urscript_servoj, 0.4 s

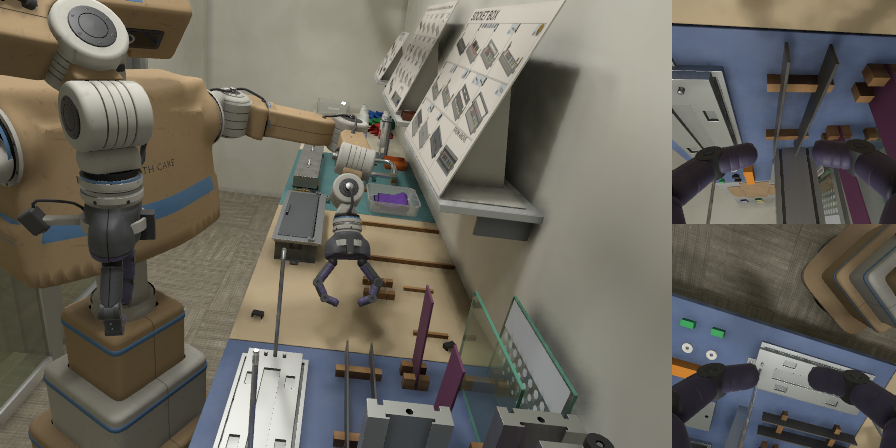R joints 142 30 -117 115 -73 38 35, 345 -238 281, 0 -1 -100, -71 70 -1, 33, tips 0 -25 130, 0 24 131. L joints 81 52 -86 116 -50 -15 2, 448 174 121, 40 -47 -79, 80 60 4, 37, tips 0 27 130, 0 -26 131. Torso joints 473. Base. Camera 757 -517 627, -42 81 -40, 85 51 12
servoj([2.4754, 0.5266, -2.0497, 2.0018, -1.2724, 0.6646, 0.6031]) # right
rq_move(189) # right
set_thumb([0.000, -0.025, 0.130]) # right
set_index([0.000, 0.024, 0.131]) # right
servoj([1.4121, 0.9067, -1.5050, 2.0195, -0.8762, -0.2563, 0.0267]) # left
rq_move(181) # left
set_thumb([0.000, 0.027, 0.130]) # left
set_index([0.000, -0.026, 0.131]) # left
set_torso([0.473])
set_base([0.000, 0.000, 0.0000])

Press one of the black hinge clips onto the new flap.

set_thumb([0.000, -0.025, 0.131]) # right
servoj([1.3938, 0.9385, -1.5051, 1.9643, -0.8485, -0.2101, -0.0510]) # left
set_index([0.000, -0.026, 0.130]) # left
